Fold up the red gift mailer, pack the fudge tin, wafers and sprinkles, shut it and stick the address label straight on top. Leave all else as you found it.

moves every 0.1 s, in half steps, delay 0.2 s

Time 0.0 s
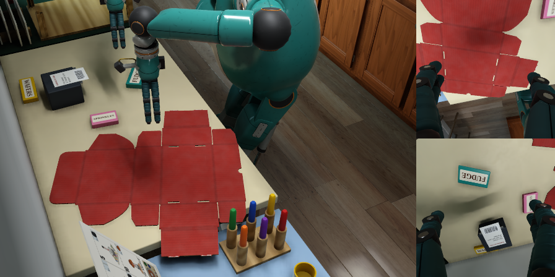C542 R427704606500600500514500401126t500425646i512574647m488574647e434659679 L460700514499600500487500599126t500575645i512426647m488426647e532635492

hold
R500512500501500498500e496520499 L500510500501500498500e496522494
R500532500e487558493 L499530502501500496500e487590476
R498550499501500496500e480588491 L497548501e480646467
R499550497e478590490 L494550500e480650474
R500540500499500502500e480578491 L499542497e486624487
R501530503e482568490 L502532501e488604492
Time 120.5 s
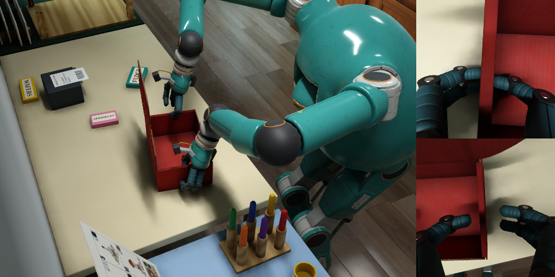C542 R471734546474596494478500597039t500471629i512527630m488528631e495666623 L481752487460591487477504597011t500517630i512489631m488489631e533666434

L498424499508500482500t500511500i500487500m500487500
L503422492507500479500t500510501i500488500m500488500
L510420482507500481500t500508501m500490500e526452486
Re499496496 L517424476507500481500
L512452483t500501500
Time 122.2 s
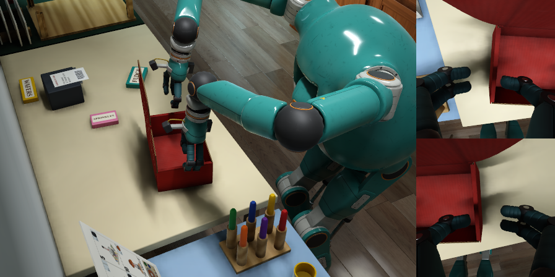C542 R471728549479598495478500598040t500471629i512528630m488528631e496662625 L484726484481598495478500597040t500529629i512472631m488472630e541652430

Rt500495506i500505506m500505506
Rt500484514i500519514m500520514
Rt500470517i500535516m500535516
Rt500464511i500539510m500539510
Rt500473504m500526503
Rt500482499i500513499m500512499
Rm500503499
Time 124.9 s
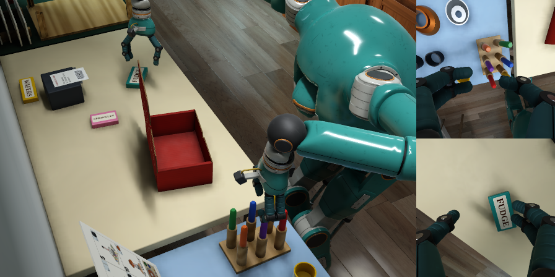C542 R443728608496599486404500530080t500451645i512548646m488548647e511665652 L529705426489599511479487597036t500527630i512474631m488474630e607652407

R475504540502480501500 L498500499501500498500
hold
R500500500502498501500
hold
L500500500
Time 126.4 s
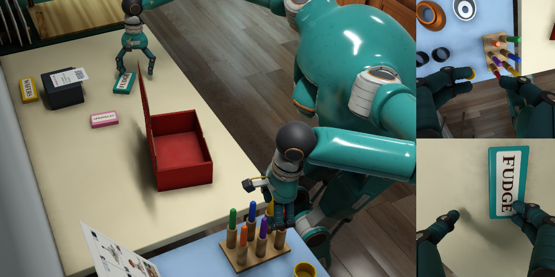C542 R436749618498599486401499510081t500450645i512548646m488548646e507675648 L531704422490599512479486597036t500527630i512474631m488474630e611654407

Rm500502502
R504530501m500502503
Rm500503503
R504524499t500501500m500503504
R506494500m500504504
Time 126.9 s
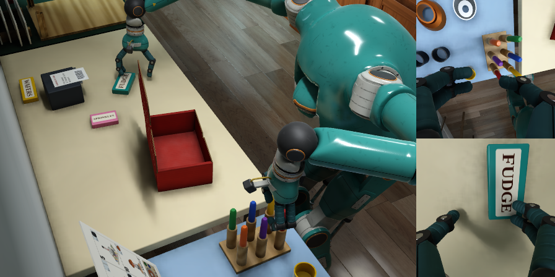C542 R435750618493599487401495511080t500450645i512548646m488546644e508675649 L532705422490599512479486597036t500527630i512474631m488474630e611654407

R504460499m500504504
R490428492
R479414482498504495500m500498499
R458428464499508497500
R442446452500508500500
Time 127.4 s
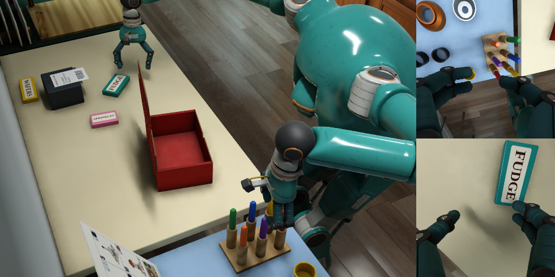C542 R434740617497599486401499511081t500451645i512548646m488551648e507672648 L531704422490599512479486597036t500527630i512474631m488474630e611654407

R459470465
R487490489501502498500
hold
hold
R481536489499512502500t500499500i500501500
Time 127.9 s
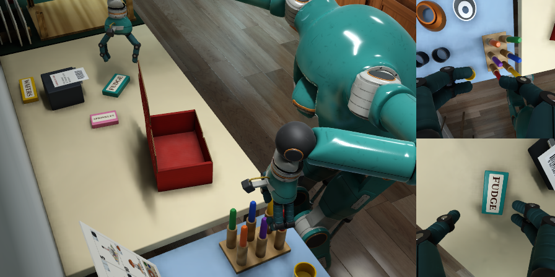C542 R425730609498599486401500515080t500451645i512548646m488548647e499670636 L531704422490599512479486597036t500527630i512474631m488474630e611654407

R464570481499522502500
R470574483500518500500
R484558492500510500500
R494548498
R498544499501502503500
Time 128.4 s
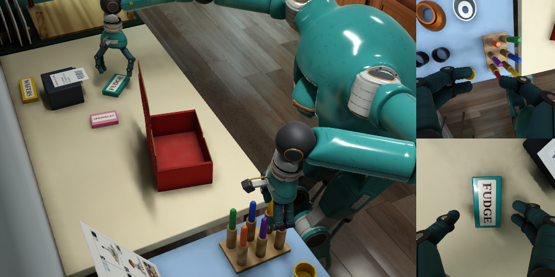C542 R420741607496599486404500526081t500451645i512548646m488548647e496676629 L531704422490599512479486597036t500527630i512474631m488474630e611654407

R498542499
R500540500500500500500
R500524500
R500508500
hold
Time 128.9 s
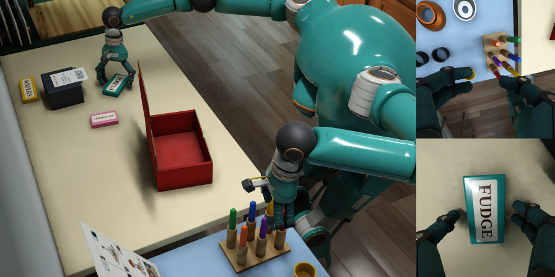C542 R420753606495599487404499528081t500450645i512549646m488548647e495683626 L531704422490599512479486597036t500527630i512474631m488474630e611654407

hold
Rt500505500i500495500m500496499
Rm500496500
Ri500495500m500495500
Rt500503500i500495500m500495500
Ri500495500m500495500
Rt500504500i500495500m500495500
Rt500505500i500495500m500495500
Rt500505500i500495500m500495500
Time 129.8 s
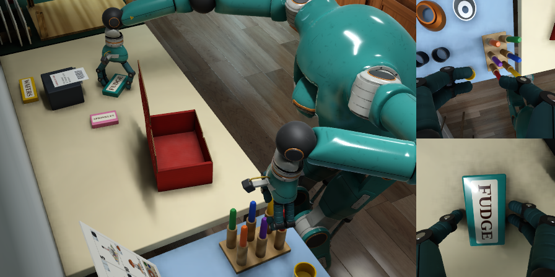C542 R420754606495599487404499528068t500456645i512541646m488542646e495683626 L531704422490599512479486597036t500527630i512474631m488474630e611654407

Rt500505500i500495500m500495500
Rt500505500i500495500m500495500
Rt500505500i500500501m500495500
Rt500499500i500501500m500495500
Rt500502500i500498500m500499500
Rt500505499i500495499m500496499
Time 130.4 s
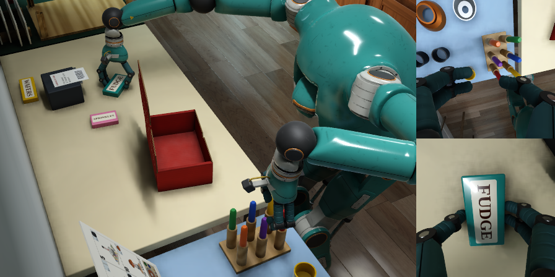C542 R420754606495599487404499528056t500463645i512536647m488535647e495683626 L531704422490599512479486597036t500527630i512474631m488474630e611654407

Rt500510499i500492499m500494499
hold
R500492500t500510499i500493499m500493499
R500474500
R500450500i500492499
R502430501e500458511
R502420501e501456509
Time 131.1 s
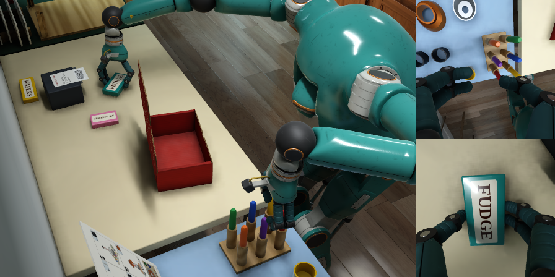C542 R420752606496599487404500528054t500464646i512535647m488535646e495682626 L531704422490599512479486597036t500527630i512474631m488474630e611654407

R500418500e502458505
R501420498e502460501
R502420501e503462499 L500500500
R502440501e501472496
R500472500
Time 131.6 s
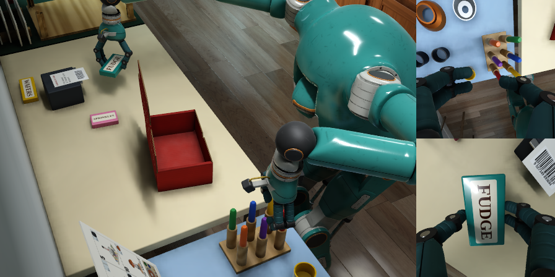C542 R420731606495599487404499529054t500464646i512535647m488535646e496671629 L531704422490599512479486597036t500527630i512474631m488474630e611654407

hold
hold
hold
R527500484500510500500
R554502468500522500500
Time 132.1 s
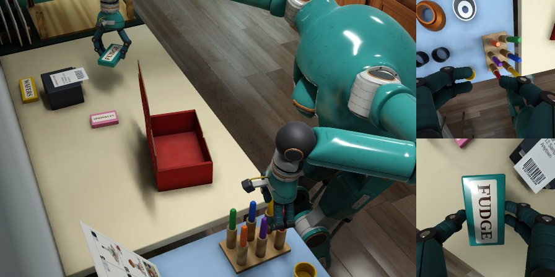C542 R420723606495599487404499529054t500464646i512535647m488535646e496667628 L531705422490599512479486597036t500527630i512474631m488474630e611654407

R566502462500528500500
R575504454498532499500
R584504449499536497500
R586504447499536497500
R584504447499536497500
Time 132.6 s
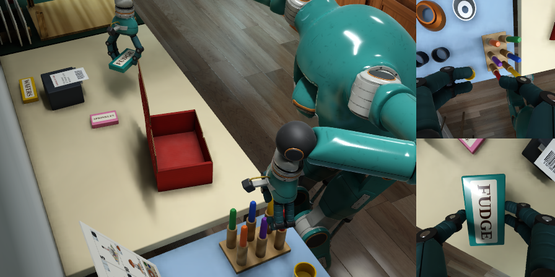C542 R433724598492599488412499547054t500464646i512535647m488535646e503664641 L531704422490599512479486597036t500527630i512474631m488474630e611654407

R582504448499536497500
R579504445498536499500
R572504440498538499500e498486495
R559502434499536497500e483486475
R547498425499536497500
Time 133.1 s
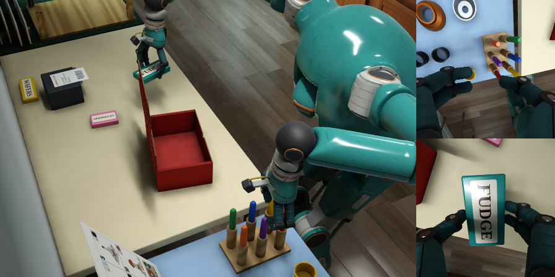C542 R456725584488599491433499574054t500464646i512535647m488535646e509661648 L531704422490599512479486597036t500527630i512474631m488474630e611654407

R537498418501536498500
R526496407500536500500
R519496403498534499500
R518498400498528499500
R519500398500520500500e467496408
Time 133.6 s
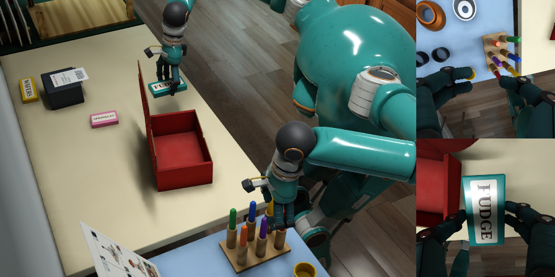C542 R468725562486599495462499593054t500464646i512535647m488535646e501659635 L531704422490599512479486597036t500527630i512474631m488474630e611654407

R519498397500512500500
R521500397
R520502401
R520502399
R520502399498500499500
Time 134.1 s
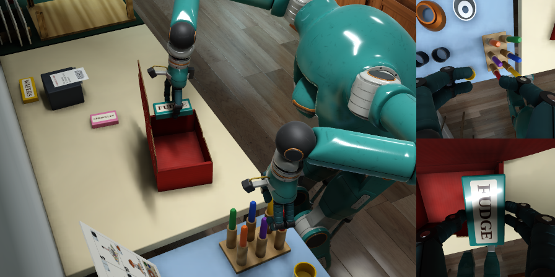C542 R473725537486599497478500597054t500464646i512535647m488535646e492659610 L531704422490599512479486597036t500527630i512474631m488474630e611654407

R518516411
R512542434
R505568461
R500580483e500538477
R499580496
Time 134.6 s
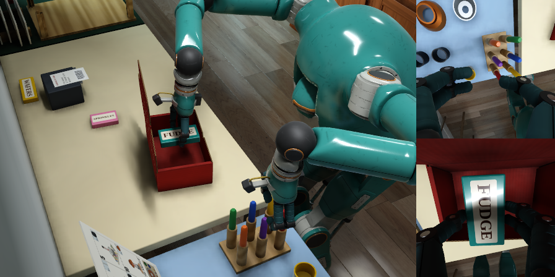C542 R479728510486599497478500598054t500464646i512535647m488535646e492664586 L531704422490599512479486597036t500527630i512474631m488474630e611654407

R497568501
R499556502
R500538500
R500526500
hold
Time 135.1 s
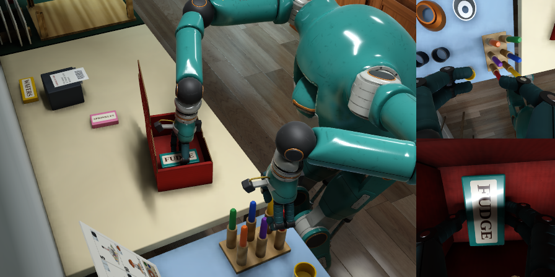C542 R479750507486599497478500598054t500464646i512535647m488535646e492674582 L531705422490599512479486597036t500527630i512474631m488474630e611654407

R499502502
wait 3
R500502500t500505499i500496500m500497500
Rt500499500i500499500m500499500
Rt500498500i500502500m500502500
Rt500497500i500503500m500503500
Rt500497500i500504500m500505500
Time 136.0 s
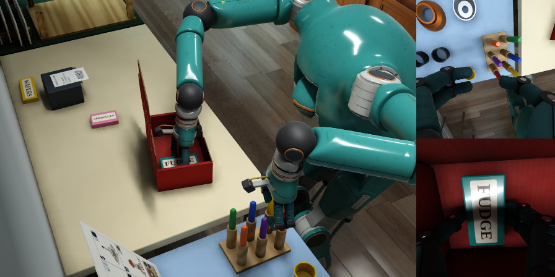C542 R479753507486599497478500597055t500462646i512535647m488535646e492676582 L531704422490599512479486597036t500527630i512474631m488474630e611654407

Rt500495500i500506500m500507500
Rm500508501
Rm500508501
Rm500507501
Rm500507500
R500482500
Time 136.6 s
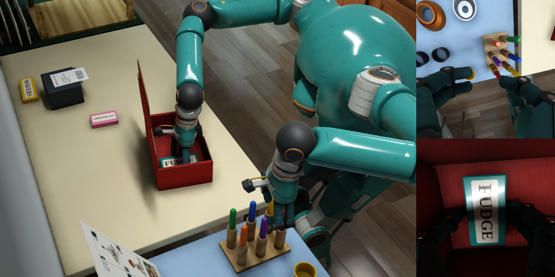C542 R479753507486599497478500597067t500457646i512541647m488540646e492676582 L531704422490599512479486597036t500527630i512474631m488474630e611654407

R502448501
R504422501m500499500
R506416500m500496500
R504416508
R501420522
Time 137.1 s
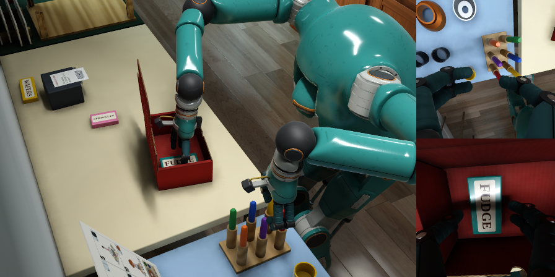C542 R479743507486599496478500597070t500457646i512542647m488546646e492670583 L531704422490599512479486597036t500527630i512474631m488474630e611654407

R494438547
R486462576
R482482593e501480589
R482494600
R481498597
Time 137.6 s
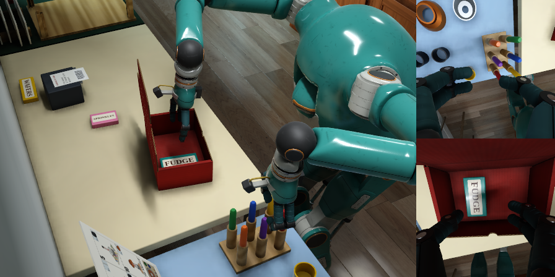C542 R478725517486599496478500598068t500457646i512542647m488543646e492660594 L531705422490599512479486597036t500527630i512474631m488474630e611654407

R480498599
R481496597502500501500t500492500i500509500m500508500
R481494597t500484500i500516500m500515500
R481492597
R481488597m500509500e538488579
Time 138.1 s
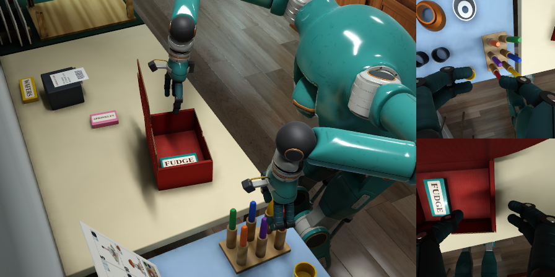C542 R473723545486599496478500598071t500455646i512543647m488544647e495658620 L531704422490599512479486597036t500527630i512474631m488474630e611654407

R481486597e542488574
R482484595e546488569
R484488575e535494550
R493494533
R498500506
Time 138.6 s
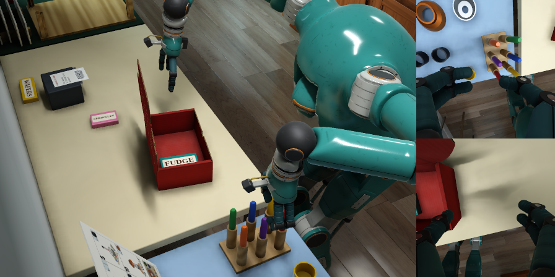C542 R467720572486599497478500598099t500441646i512557647m488557647e506656642 L531704422490599512479486597036t500527630i512474631m488474630e611654407

hold
hold
hold
B500498502
B500495505
B500491507
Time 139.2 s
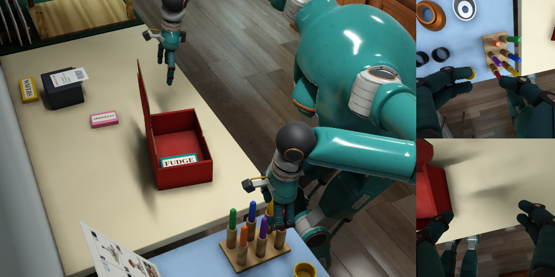C542 R466719576486599497478500598100t500441646i512557647m488558647e508656645 L531704422490599512479486597036t500527630i512474631m488474630e611654407

B501488509
B501486511
B501484513
B501481515
B501479518
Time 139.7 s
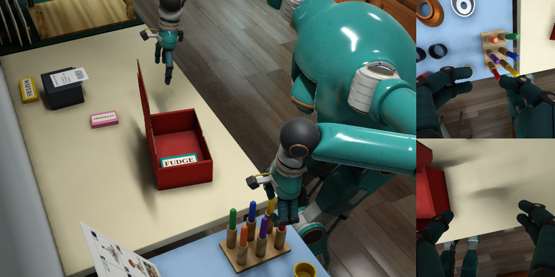C542 R464719577486599497475500597100t500441646i512557647m488558647e504656647 L533704425490599512477486596036t500527630i512474631m488474630e614654412

B501476520
B502474521
B502472523
B502470524
B502468526
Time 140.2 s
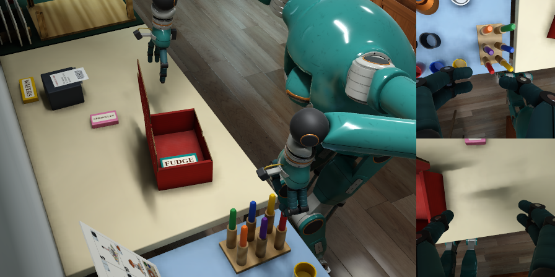C542 R459719579486599496468500595100t500441646i512557647m488558647e493656652 L539704432489599511469486594036t500527630i512474631m488474630e619654425

B502467527
B502466528
R500500500 B503464529
B503463530
B503463531
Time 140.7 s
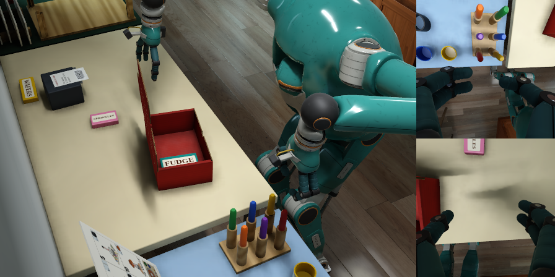C542 R451719581487599494459500591100t500441646i512557647m488558647e478656657 L545704443488599510460486591036t500527630i512474631m488474630e626654444

B503462532
B503461532
B502461531
B502461531
B503462531
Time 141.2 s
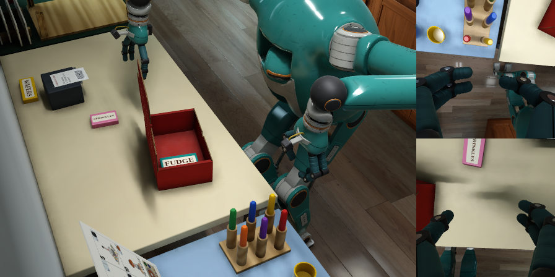C542 R441719583488599493448500585100t500441646i512557647m488558647e458656661 L551704457487599509449486585036t500527630i512474631m488474630e631654468

B503462531
B503462531
B503463530
B503464529
B502465528
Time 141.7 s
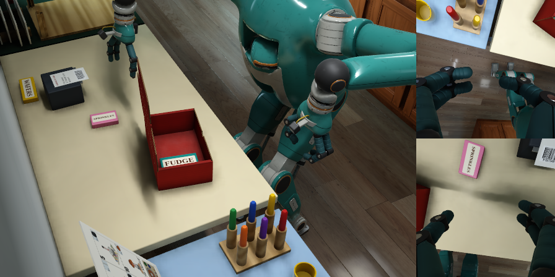C542 R431719583488599491439500579100t500441646i512557647m488558647e438656663 L555705470486599507440486579036t500527630i512474631m488474630e634654492

B502467527
B502469526
B502471524
B502472523
B502474521
